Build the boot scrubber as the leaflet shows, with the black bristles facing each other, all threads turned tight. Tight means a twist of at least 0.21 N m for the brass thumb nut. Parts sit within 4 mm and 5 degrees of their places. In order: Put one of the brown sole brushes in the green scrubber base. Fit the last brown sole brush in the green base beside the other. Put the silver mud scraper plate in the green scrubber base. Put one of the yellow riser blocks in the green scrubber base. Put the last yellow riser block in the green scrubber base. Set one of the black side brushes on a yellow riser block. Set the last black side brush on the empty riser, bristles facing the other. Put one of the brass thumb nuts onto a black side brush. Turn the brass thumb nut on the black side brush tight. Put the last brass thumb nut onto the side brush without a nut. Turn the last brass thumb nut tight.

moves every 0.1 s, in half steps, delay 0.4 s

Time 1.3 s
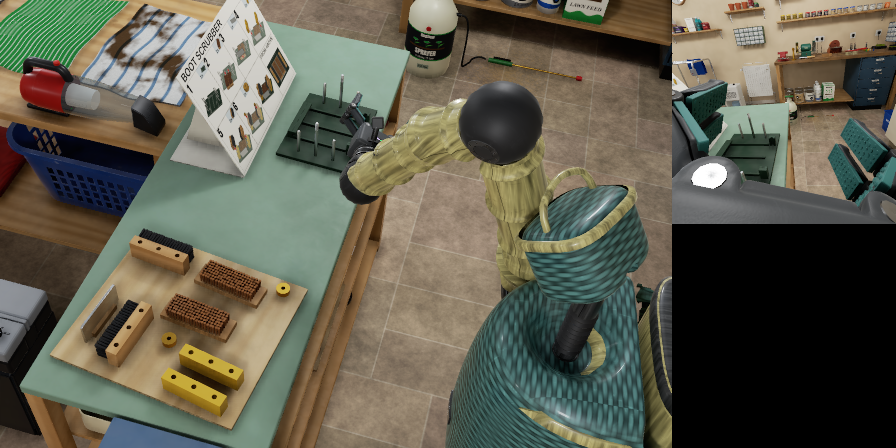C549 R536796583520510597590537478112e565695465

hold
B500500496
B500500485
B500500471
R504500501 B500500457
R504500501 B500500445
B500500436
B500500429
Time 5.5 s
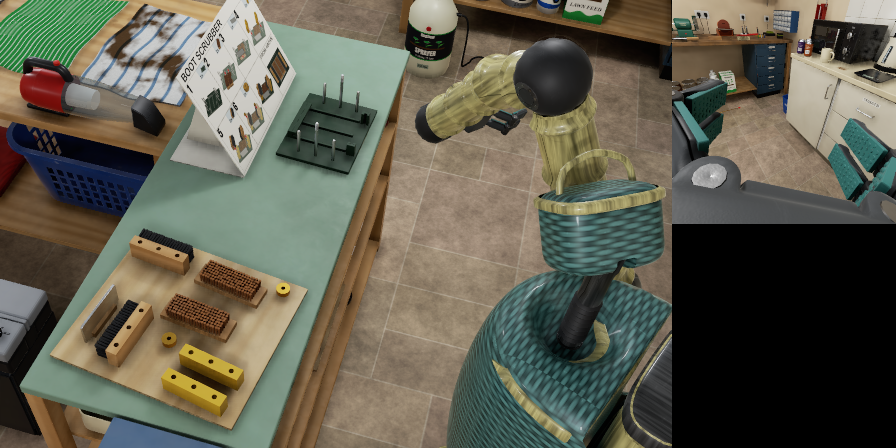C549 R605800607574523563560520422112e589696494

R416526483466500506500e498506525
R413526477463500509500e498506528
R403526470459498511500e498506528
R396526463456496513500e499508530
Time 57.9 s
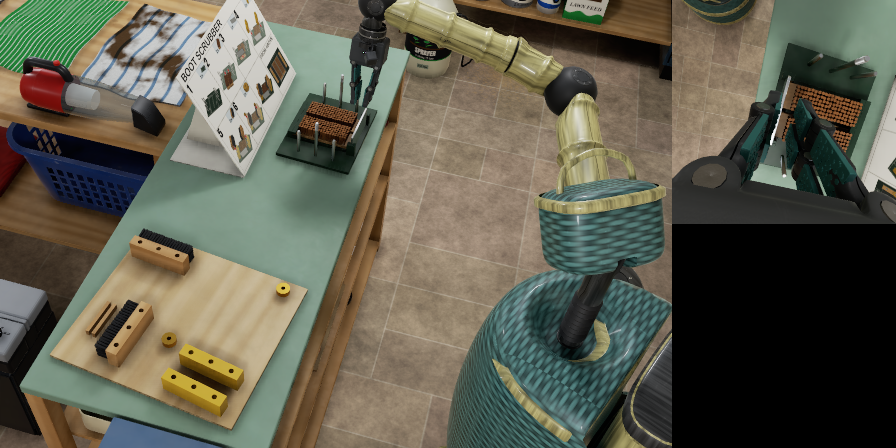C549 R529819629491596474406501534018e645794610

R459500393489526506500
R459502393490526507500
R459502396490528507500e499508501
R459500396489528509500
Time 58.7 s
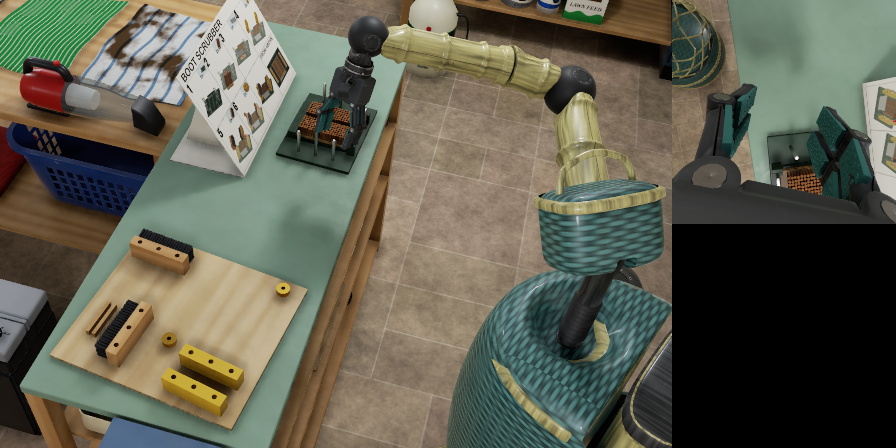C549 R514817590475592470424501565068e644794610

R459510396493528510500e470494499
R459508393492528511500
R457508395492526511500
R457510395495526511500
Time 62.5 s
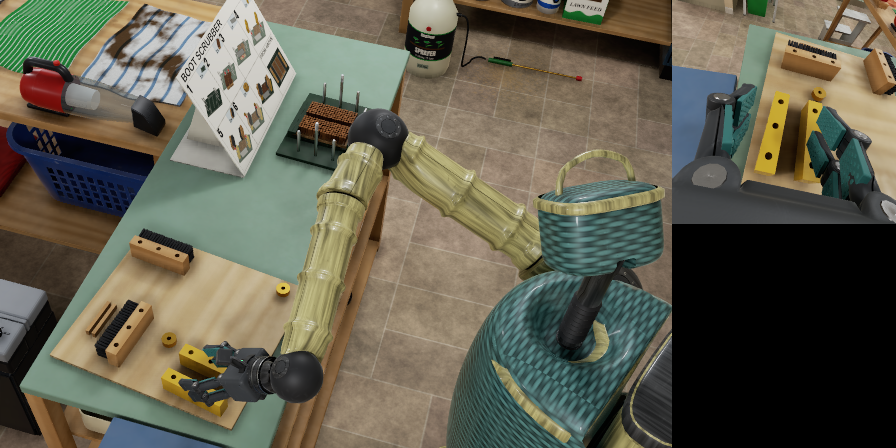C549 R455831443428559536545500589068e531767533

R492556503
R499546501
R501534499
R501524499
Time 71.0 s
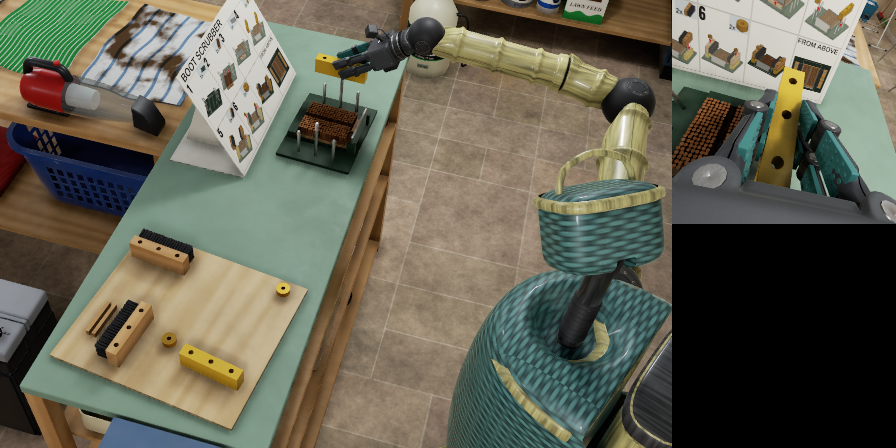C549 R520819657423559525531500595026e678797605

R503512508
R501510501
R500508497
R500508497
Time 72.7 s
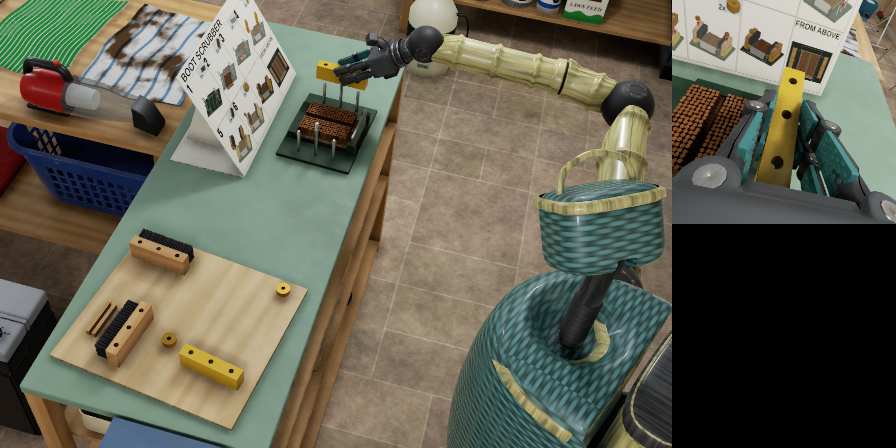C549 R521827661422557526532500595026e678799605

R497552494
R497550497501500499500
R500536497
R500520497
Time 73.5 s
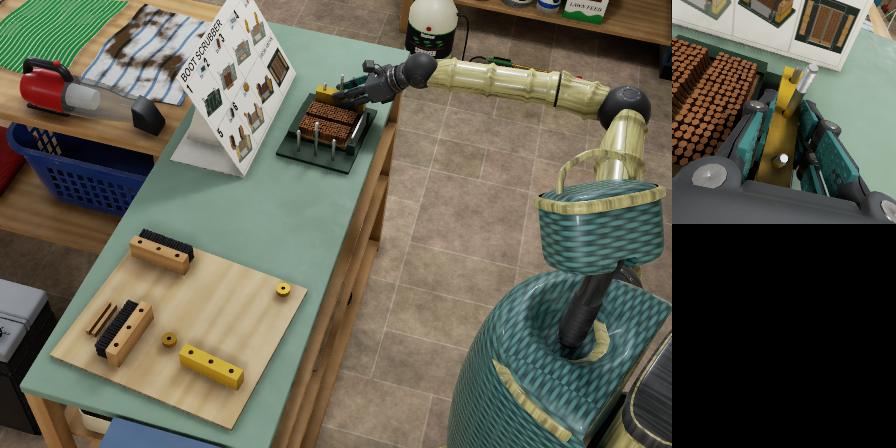C549 R521848661424559525531500595026e678804606

hold
hold
hold
R500496500
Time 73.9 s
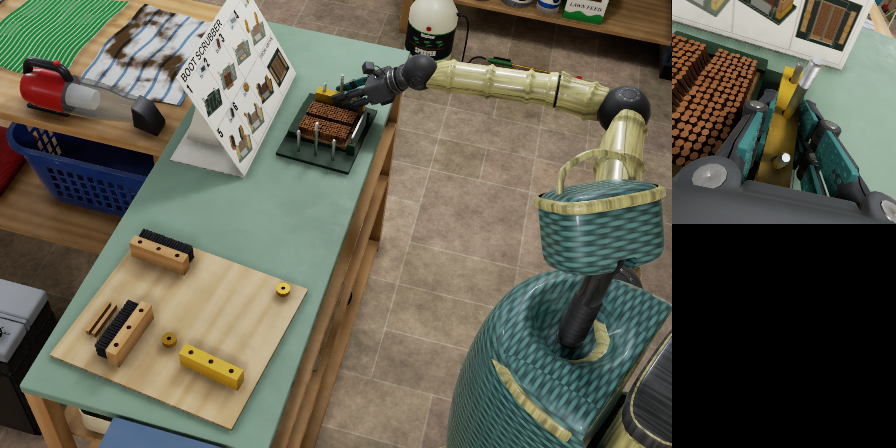C549 R521849661424559525531500595028e678804606

R500480500
R499462499
R500438497e501490499
R500418497e501490499
R500404497e499482499
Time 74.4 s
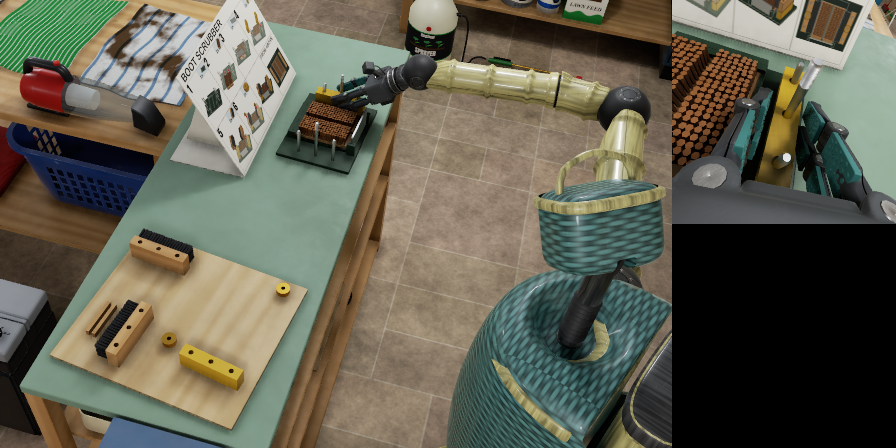C549 R521848661424559525531500595037e678804606

R499400496
R494412486
R491430469500502500531
R482458444
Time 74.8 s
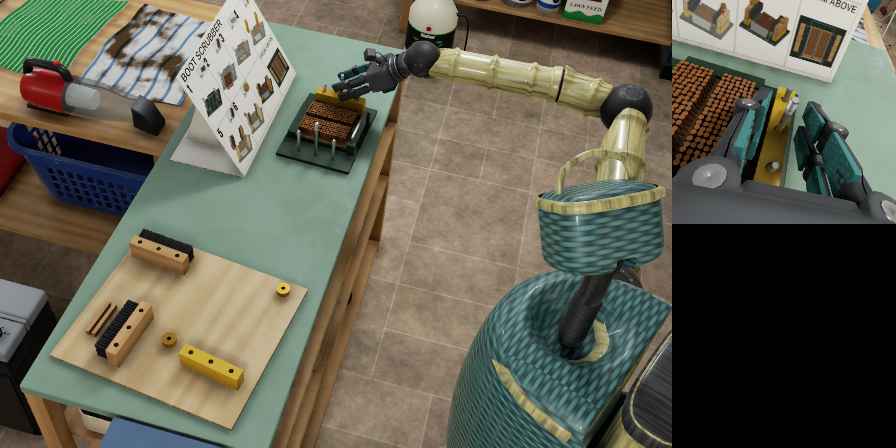C549 R521833661424559525531500595037e678800605

R476484418
R470498404500502500500
R470502399
R469500394
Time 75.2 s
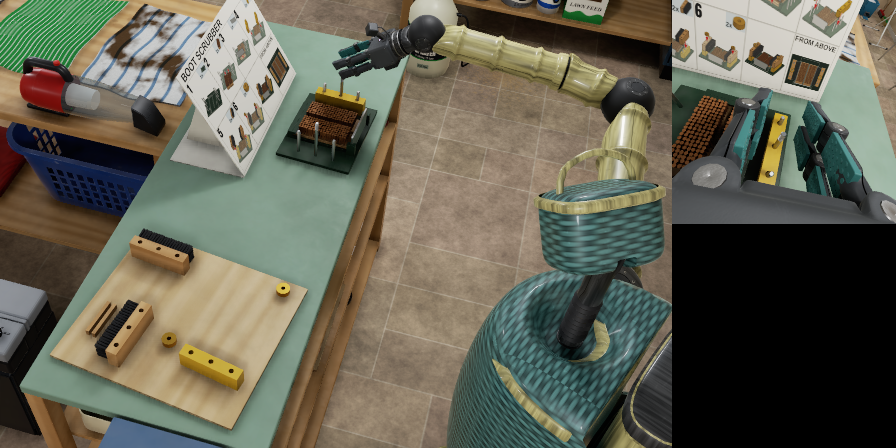C549 R520816656424559526532501595037e677795605

R469500394500502500500
R469500394e473488505
R469500394e468486505
R470500396499500499500e462482505
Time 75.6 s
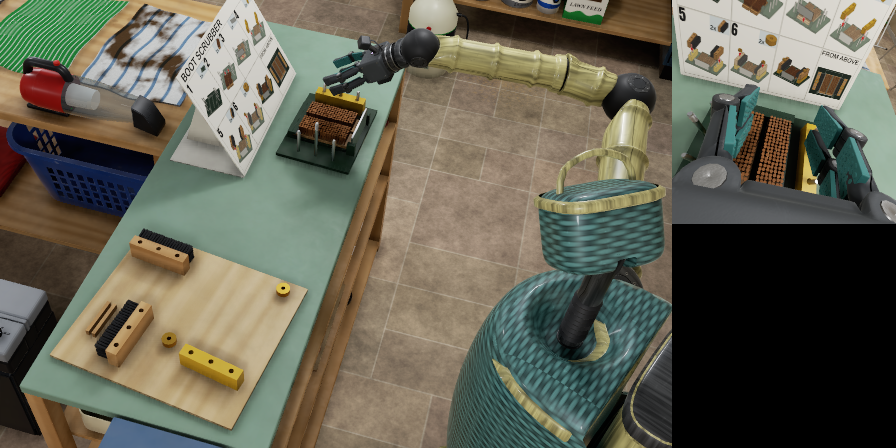C549 R515816639424559527533500594068e676793605

R469500394e458482506
R469500394500502500500
R467502396
R469504394
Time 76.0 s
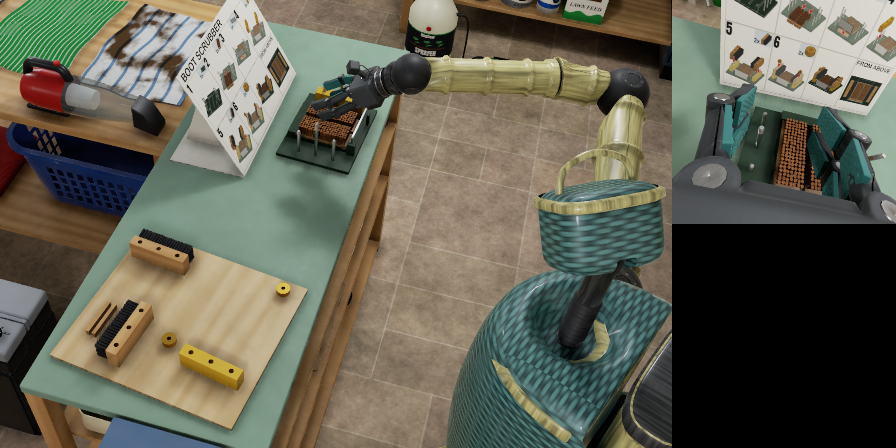C549 R508816616424559528535500594068e671790605

R470506396
R470506396500502500500e429476501
R467506396e418476498
R467508396e415476496
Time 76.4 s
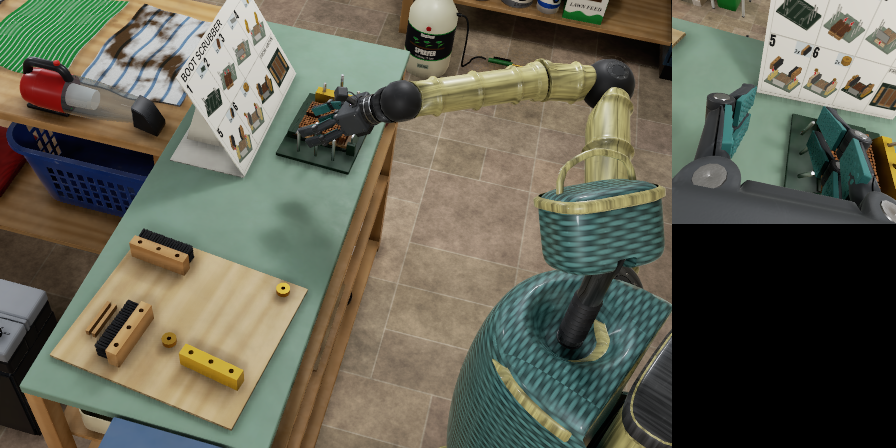C549 R501816591425559529536500593068e658784607

R469508394500502500500e409474493
R470512396
R470514396
R469512397499502499500
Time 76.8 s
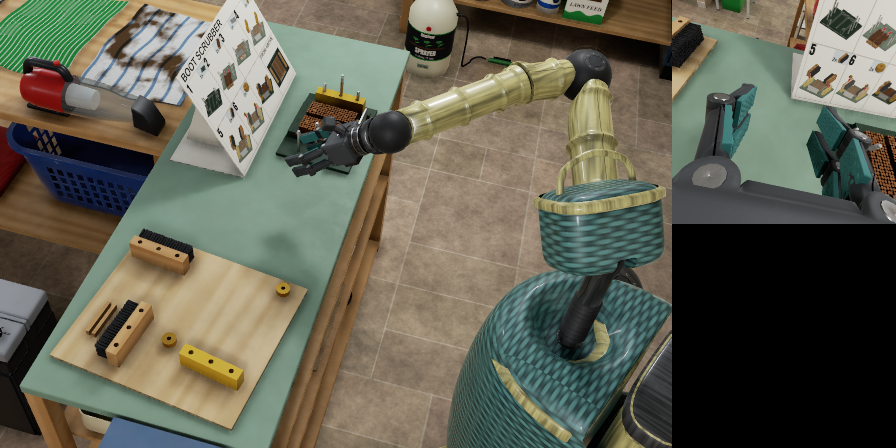C549 R494818568425559530537500593068e641778606

R469510397
R469512394e392480468
R470514396500500500500e392482462
R472514397500502500500e392482456
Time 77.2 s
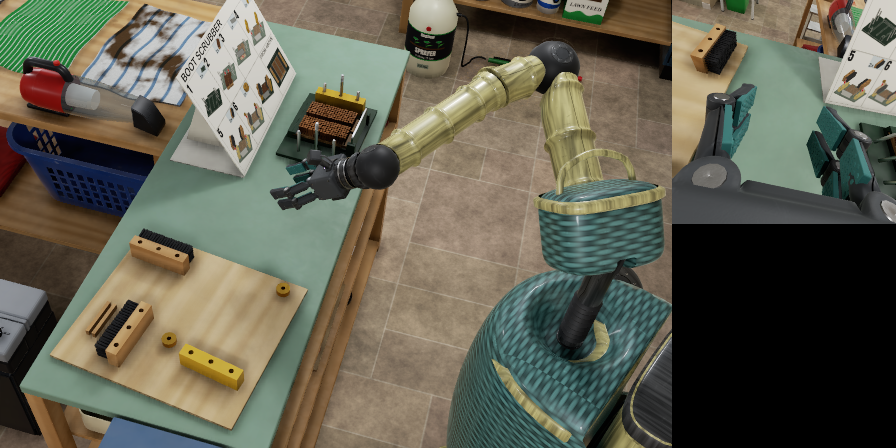C549 R489820549426559531538500592068e626774604

R470510396
R469512394500502500500
R469512397
R469512397
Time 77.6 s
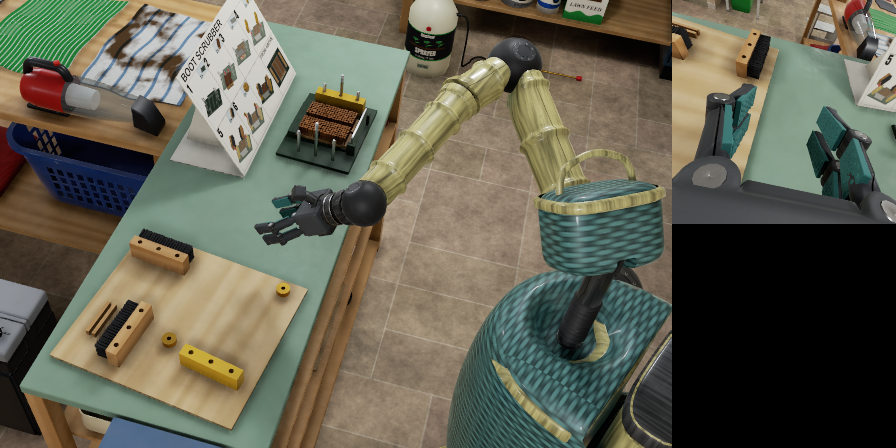C549 R481823524426560532540500592068e597768595

R470512396500502500500
R470512396
R470512396e408500422
R472512397500500500500e413504421
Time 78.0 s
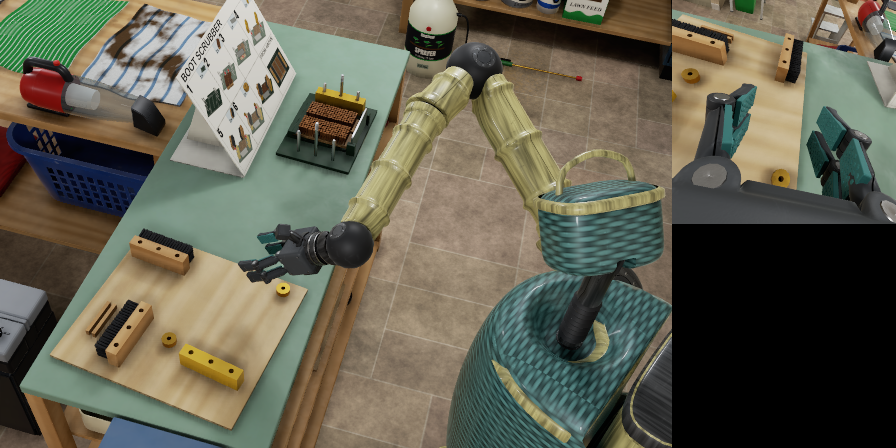C549 R476825504427560533541500591068e579765585

R472512400500502500500
R473512407
R476510418
R482506441
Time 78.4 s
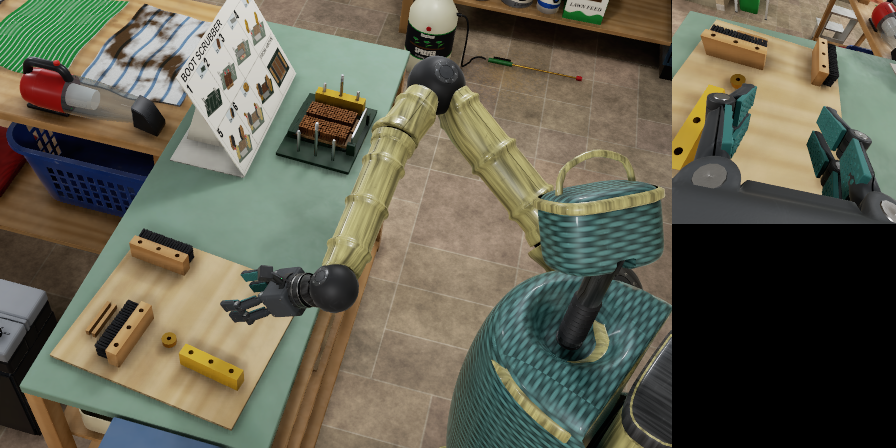C549 R469828481427560534542500591068e558763568

R490504462500500500500
R497502483
R500500494
hold
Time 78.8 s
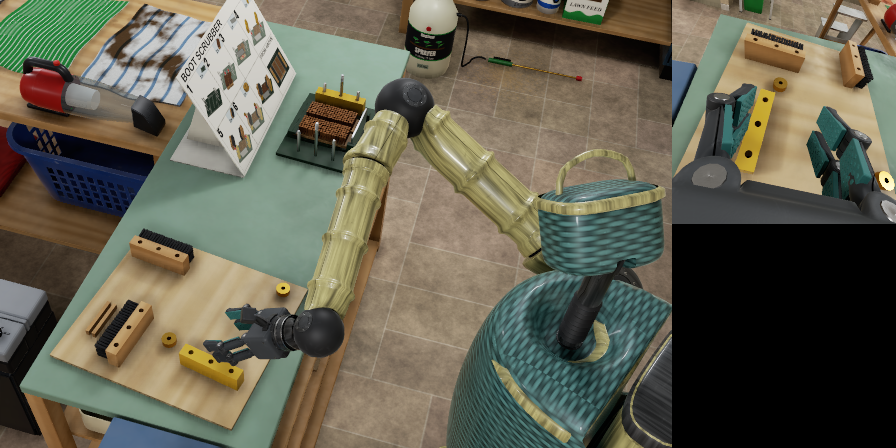C549 R463830460428560535543500590068e541764548

hold
hold
hold
R500500503
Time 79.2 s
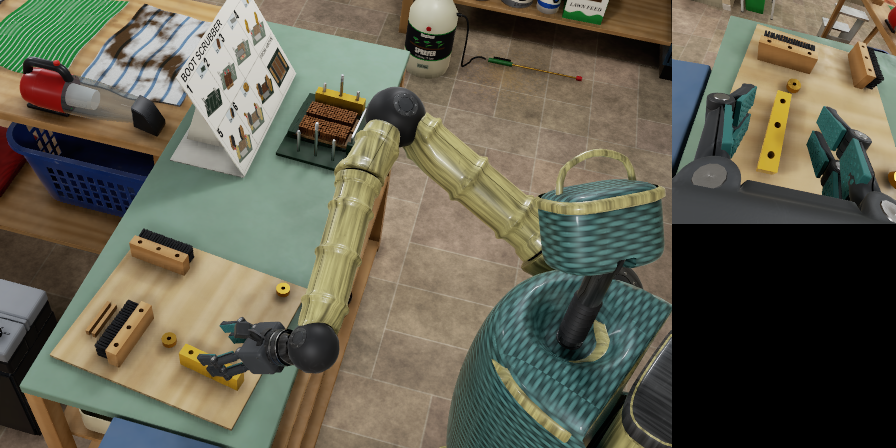C549 R462831456428560535543500590068e539764546

hold
R500500503
hold
R500500500
R499502499500500500472
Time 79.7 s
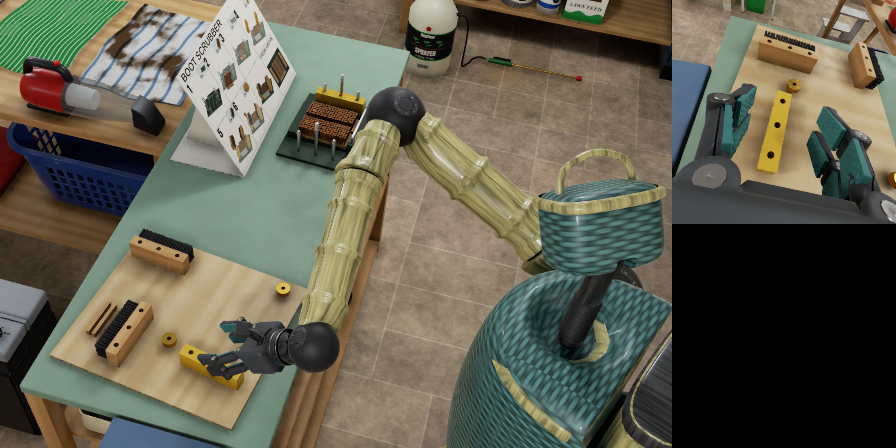C549 R462831456428560535543500590068e540764546

R490516504
R482532510
R479550510
R483560509
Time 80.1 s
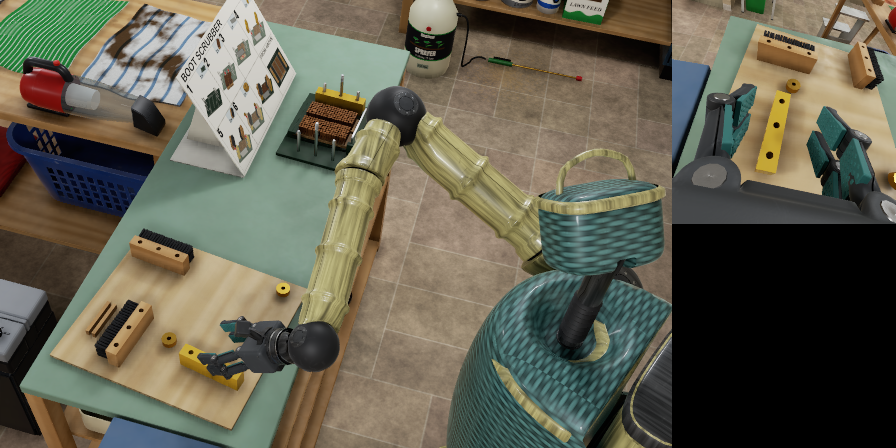C549 R462831457428560535543500590068e540764546

R490554504
R496546501
R500534500
R501524499
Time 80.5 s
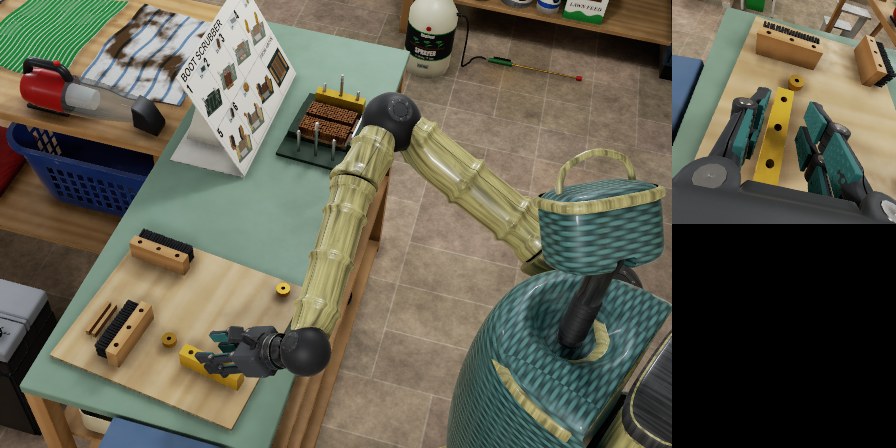C549 R458839458428560535543500590040e538768546

R501512499
hold
hold
R500500500500500500460
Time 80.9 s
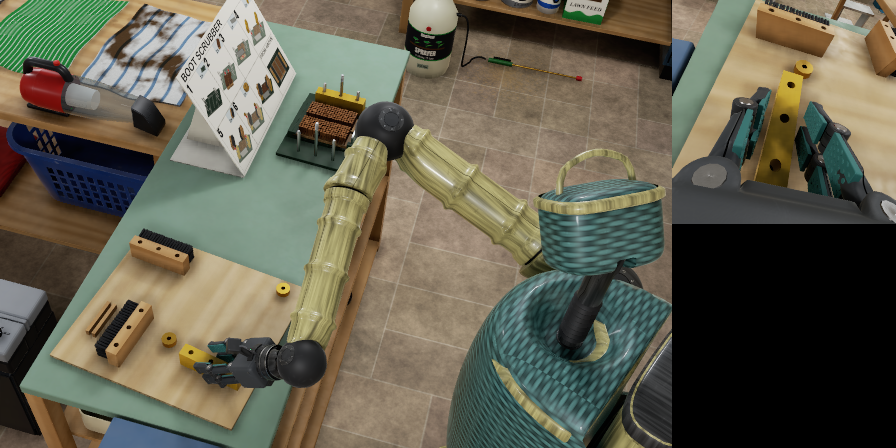C549 R457848459428560535543500590040e535773546

hold
hold
hold
R500496500
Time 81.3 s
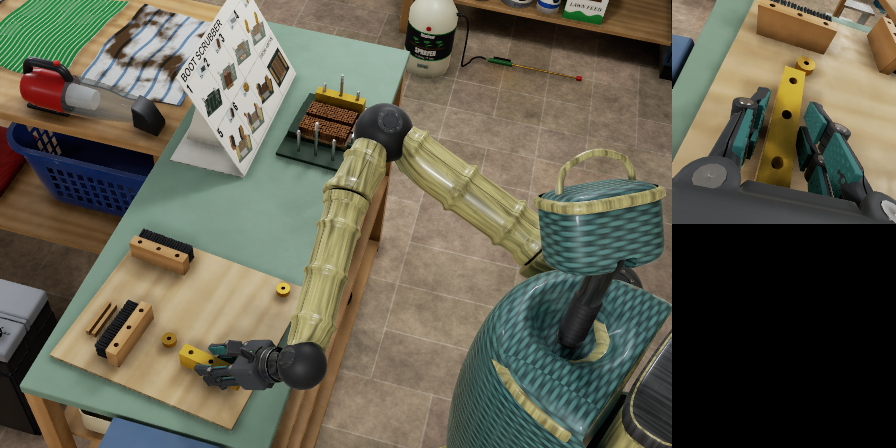C549 R457849459428560535543500590038e535774546

R500486500
R500474500
R500462500
R500452500
R501444499
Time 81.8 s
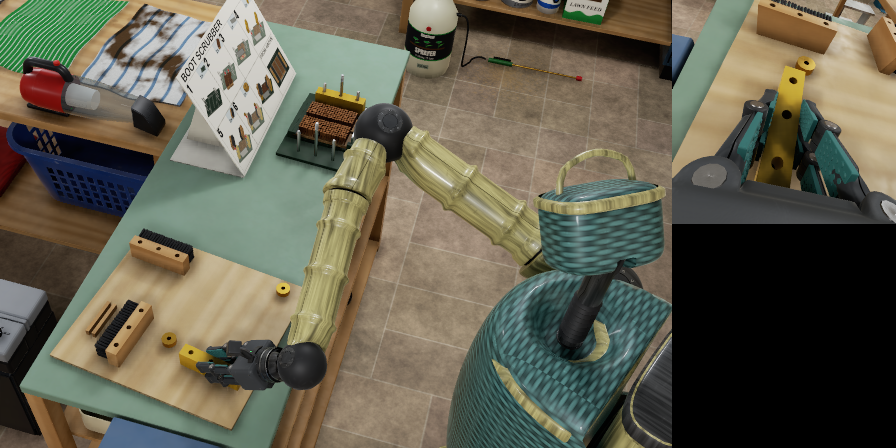C549 R457849459428560535543500590026e535774546

R501442499
R500456500
R500472500
R500486500
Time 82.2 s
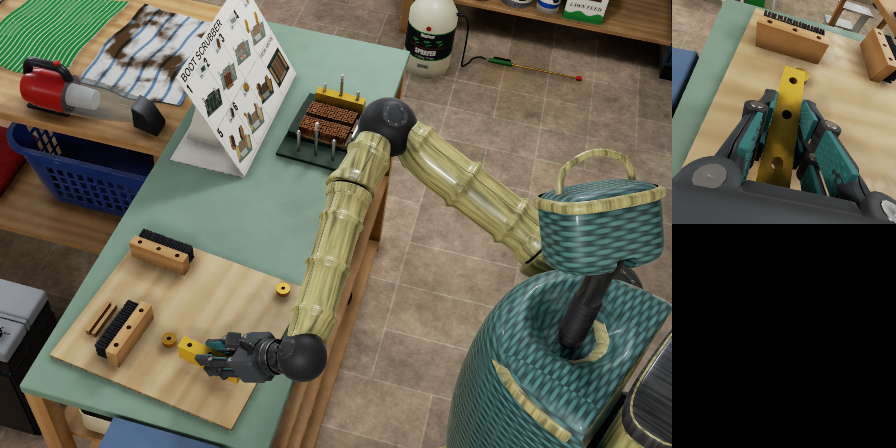C549 R457840459428560535543500590026e538768547

hold
hold
hold
R506498517
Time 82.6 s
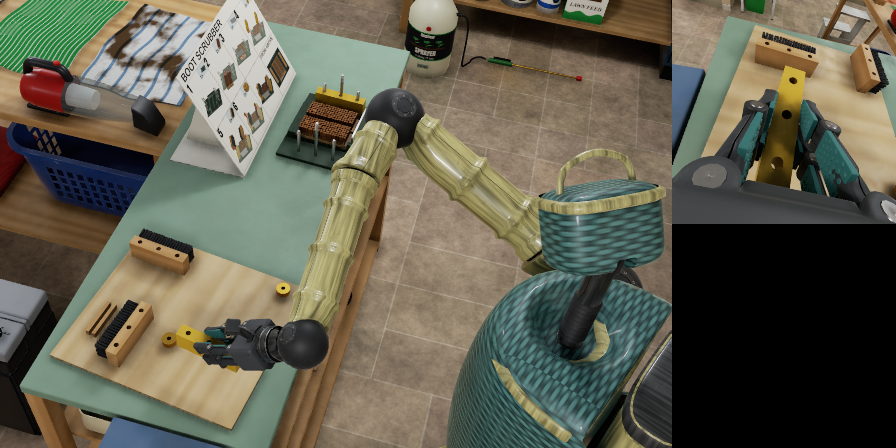C549 R457832459428560535543500590026e540765547

R512496539
R521492568499498501500
R528490589
R531488600500498500500
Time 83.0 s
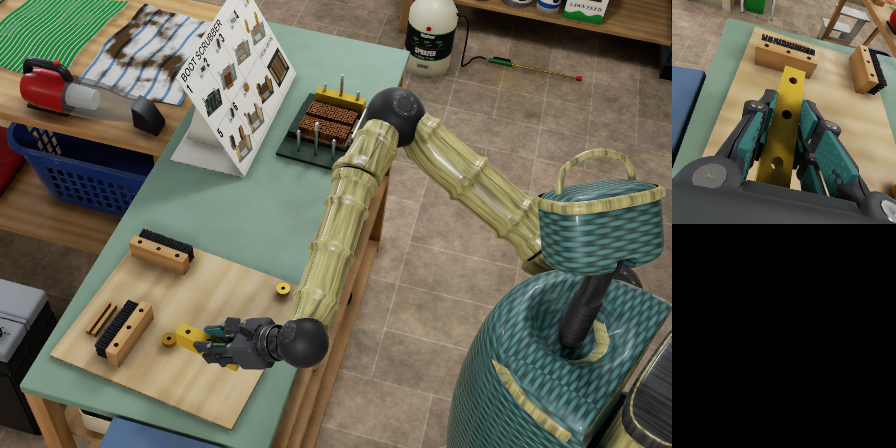C549 R457832459428560535543500590026e540765547

R531488600
R531488600501498499500
R531488600
R533488601500498500500
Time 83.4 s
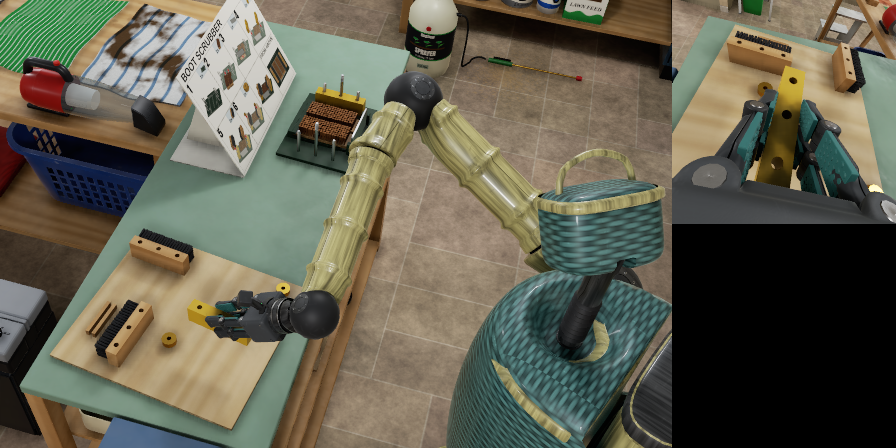C549 R462830475427560534542501591026e549764559

R533488601500498500500
R531488600500498500500
R531486600500498500500e603520561
R531488600
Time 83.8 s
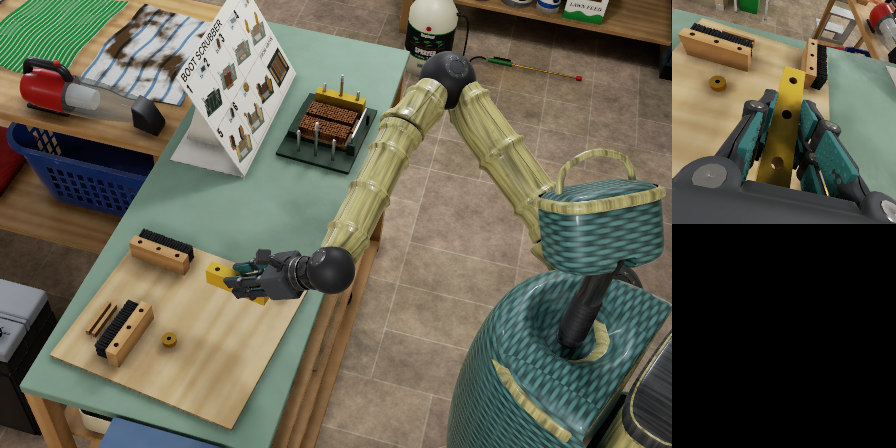C549 R470827500427560532540500592026e573765581

R533488601500498500500
R531488600
R531488600500498500500
R531488600500498500500
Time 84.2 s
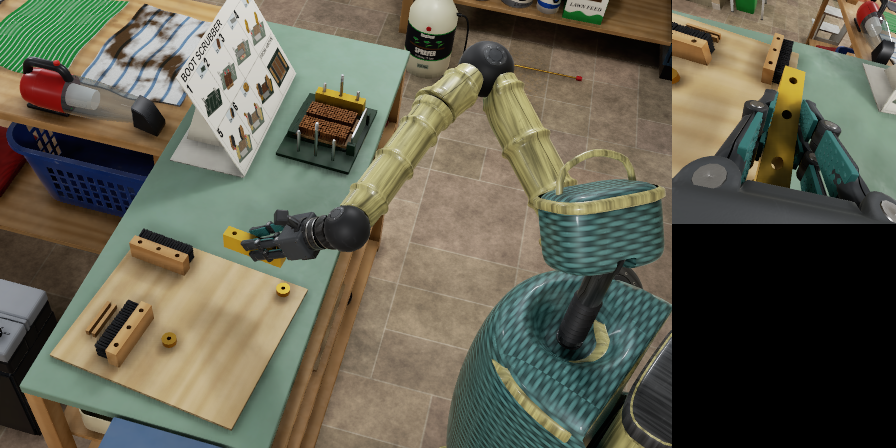C549 R476825519426560531539500592026e589767591

R531488600501498501500
R531488600501498501500e599526521
R531488600500498500500e596530518
R531488600500498500500e591528513
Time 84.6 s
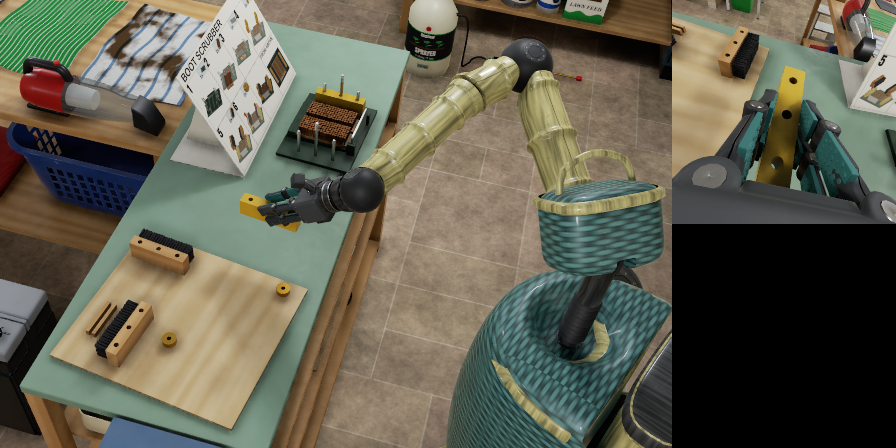C549 R484823544426560529537500593026e618772602

R531490600500498500500e586528509
R531490600
R531492600500498500500
R531494600
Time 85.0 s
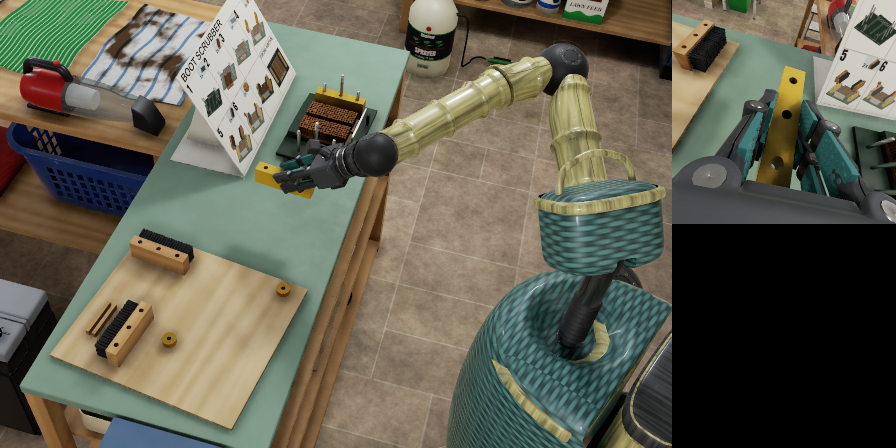C549 R490820566425560528535500594026e639778606

R533494601501498501500
R533494599503498500500
R530496596501498499500
R525498583500498500500
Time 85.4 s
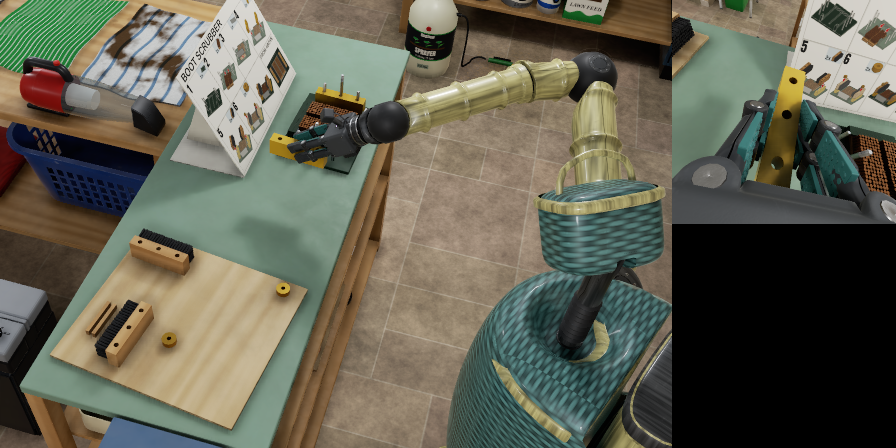C549 R496819585424560527534500594026e652782607

R521500568e533522498
R513508544
R507516524
hold
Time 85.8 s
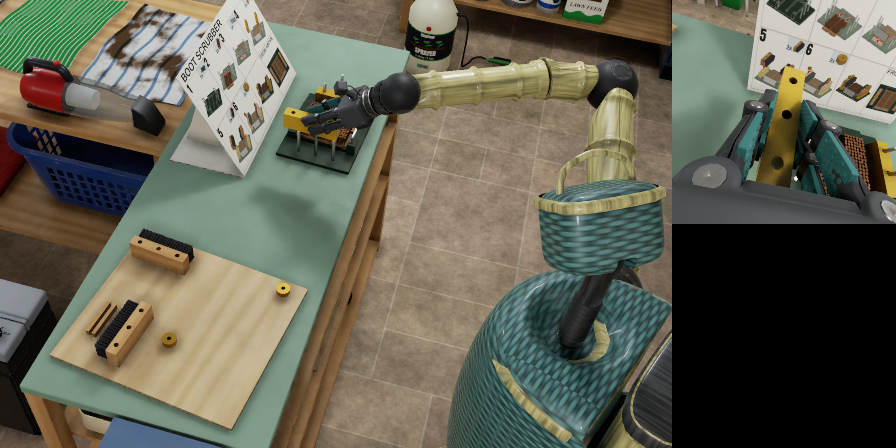C549 R504818608424560525532500595026e667787606

R501502499
R500498497
hold
R499498499500498500500
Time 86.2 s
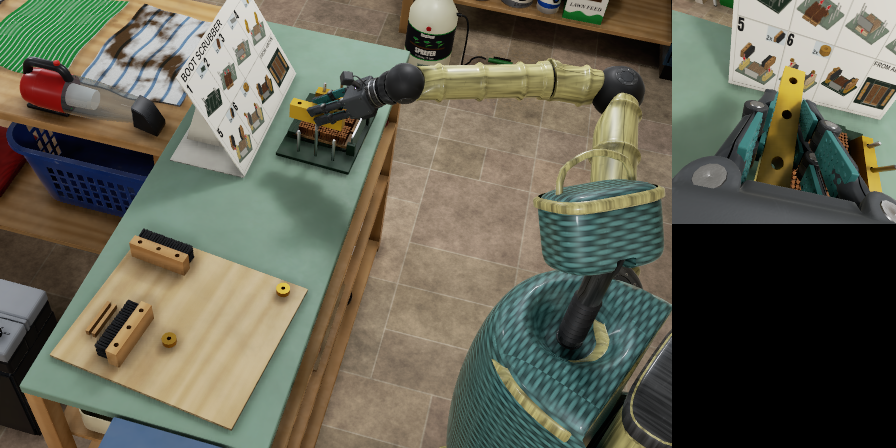C549 R506821615424559526532500595026e669790606

hold
R500500497
R499504499499500499500
R499508499
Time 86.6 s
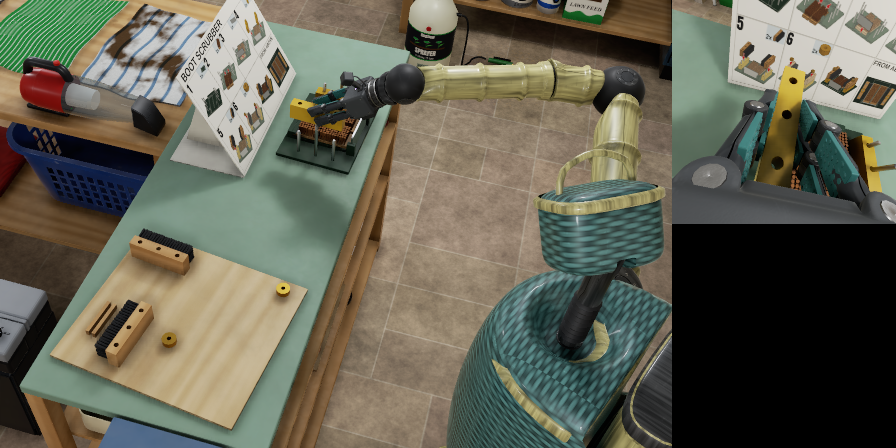C549 R506821615424559525531500595026e670790606

R500508500
R501506499
R500506497
R499506499
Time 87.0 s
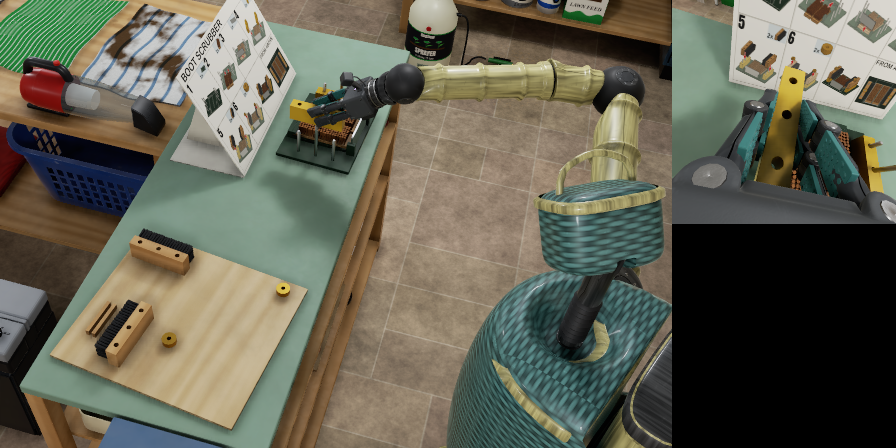C549 R506822615424560525531500595026e669790606

hold
hold
hold
hold
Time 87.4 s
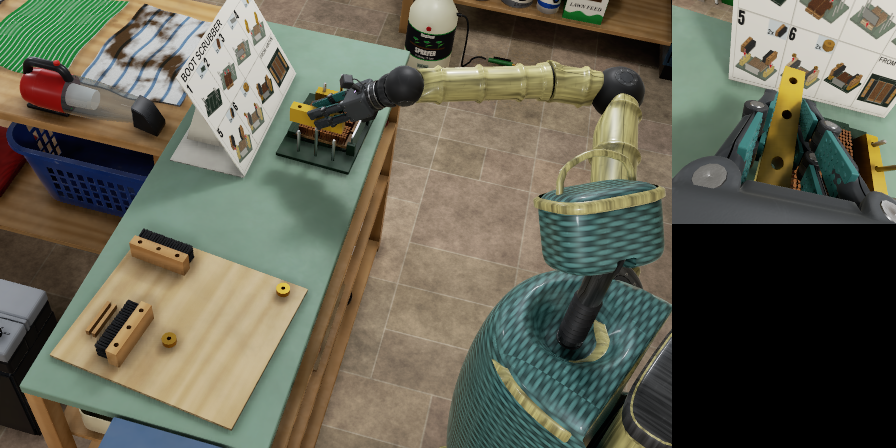C549 R506823615424560525531500595026e669791606

R500498497
hold
R500496497
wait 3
R499516499500500500504
R499534499
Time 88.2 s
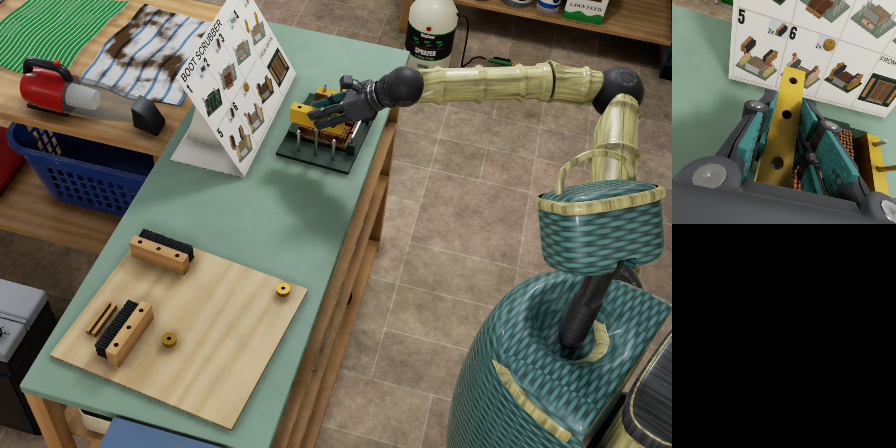C549 R506823615424560525531500595026e669791606

R500540497
R501534499
R501528499
R499530499
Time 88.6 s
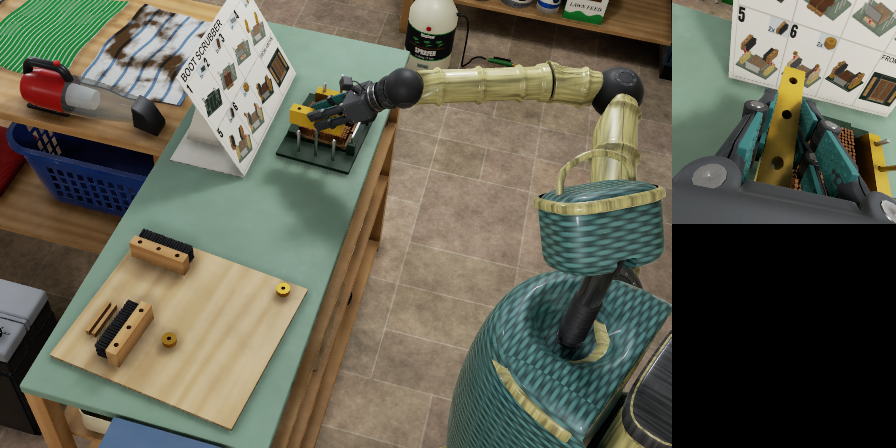C549 R506827615424560525531501595026e669792606

R500542500
R500554500
R501554499
R500550497
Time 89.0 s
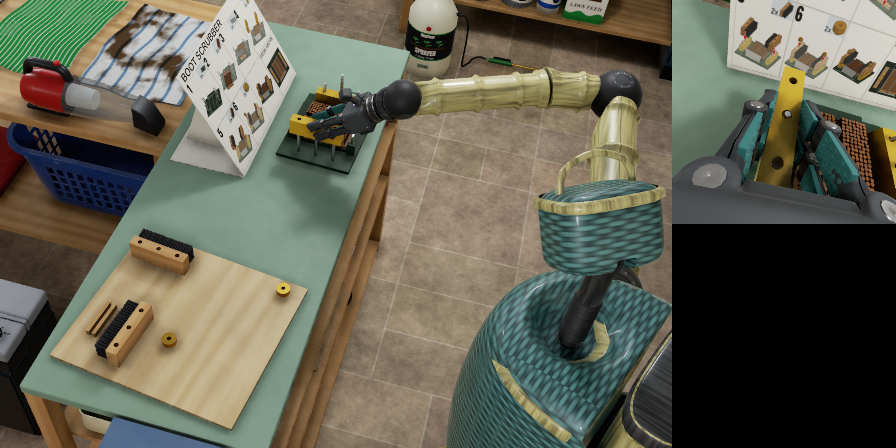C549 R506833615424560525531500595026e669793606

R500534497
R500520497
R501508499
hold
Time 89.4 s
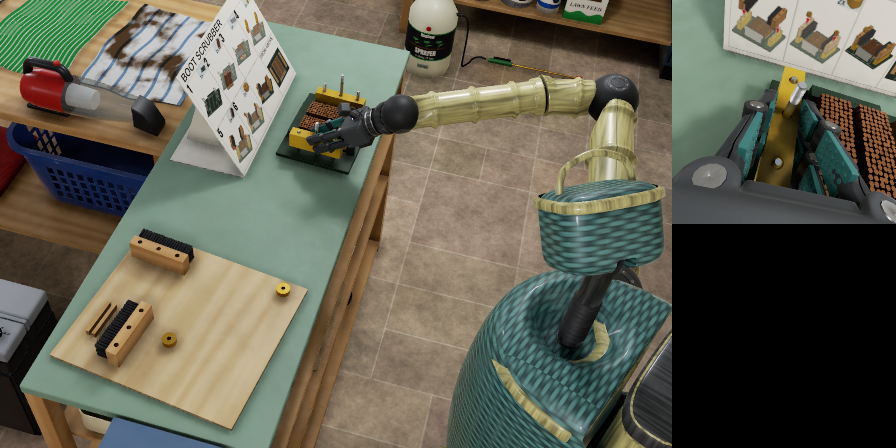C549 R506844615424560525531501595026e669797607

hold
R499500499500500500511
hold
hold
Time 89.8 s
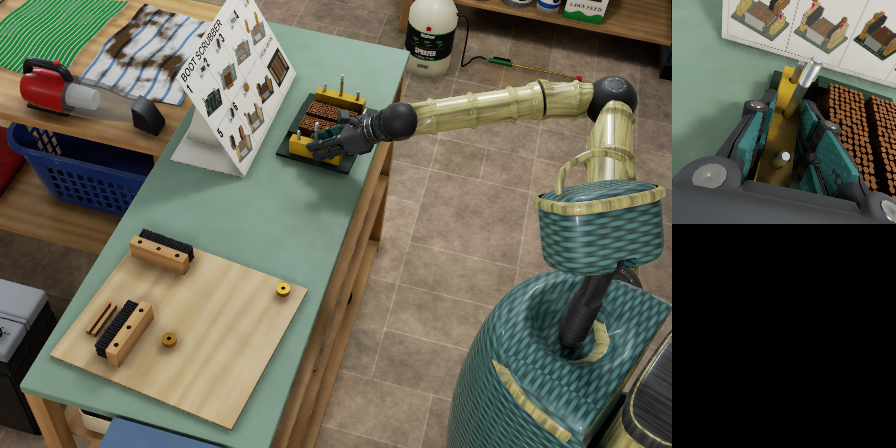C549 R506849615424560525531501595026e669798607

hold
R500488500
R500472500e501496499
R500452497e503488497
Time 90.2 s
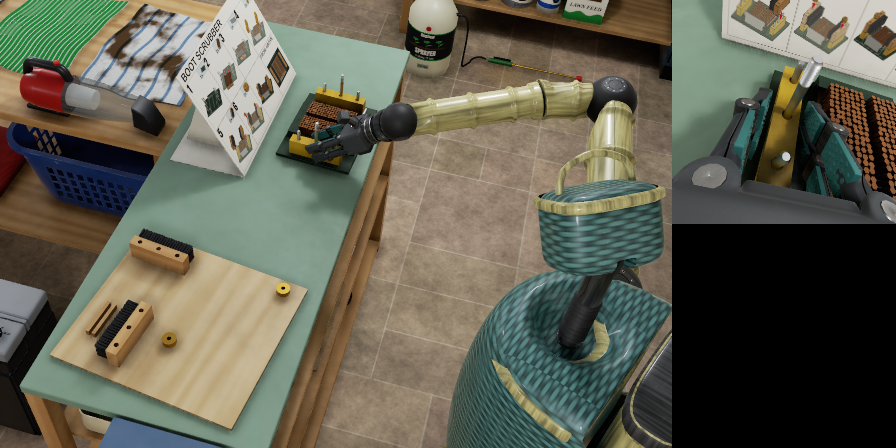C549 R506849615424560525531501595037e668798607

R500432497e501478496
R499412499e501476496
R499402499
R496406493
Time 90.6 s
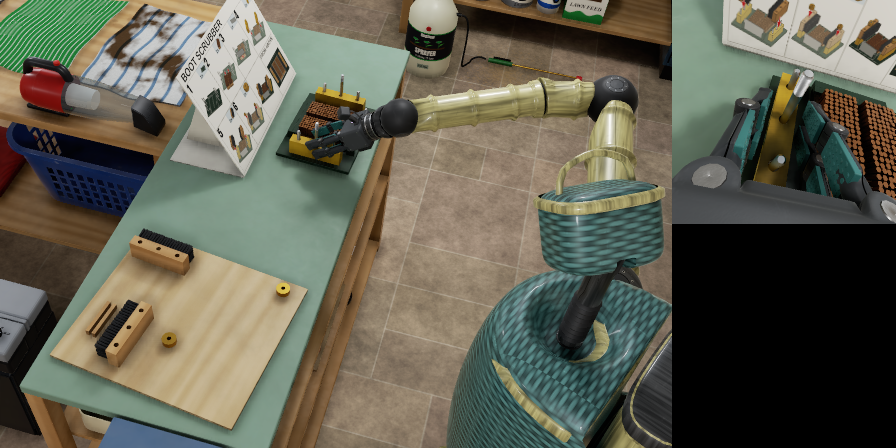C549 R506845615424560525531501595037e669798607

R488418486
R473442471500502500540
R454472450501502501540
R440494433501502501540
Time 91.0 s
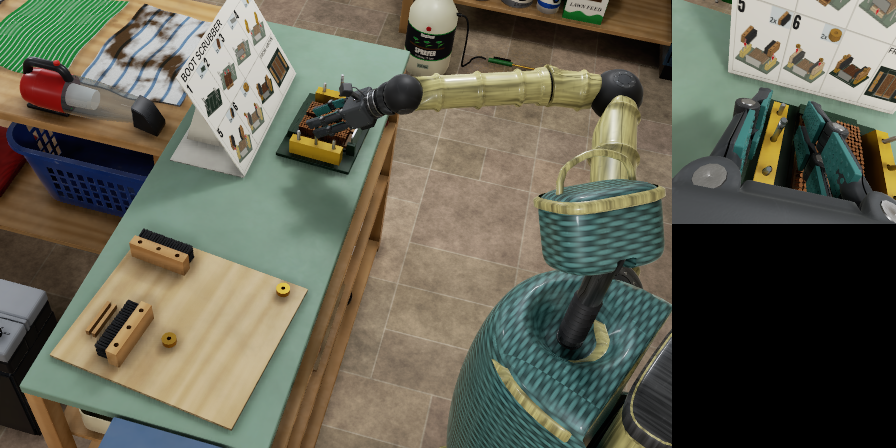C549 R506824614424560524531501595037e669791606

R432500423501502501531
R429502420e415480504
R431504419e410484501
R431508419501502501500
